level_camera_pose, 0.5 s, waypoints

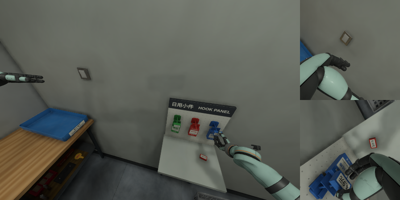R 405 512 370, 6 0 100, 0 100 0, 33, tips 12 17 105, 18 62 105, 3 62 105. L -376 126 304, 85 26 47, 53 -30 -79, 81, tips 13 10 103, 18 -89 104, 3 -89 105. Base. Camera 750, 0 57 82, 100 0 0
R601628342506500600500600500033t500500500i500500500m500500500 L406531326585526547553470421081t500500500i500500500m500500500 B500500500

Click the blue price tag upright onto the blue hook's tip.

R600628340525498597501600502010t500513500i500488500m500488500
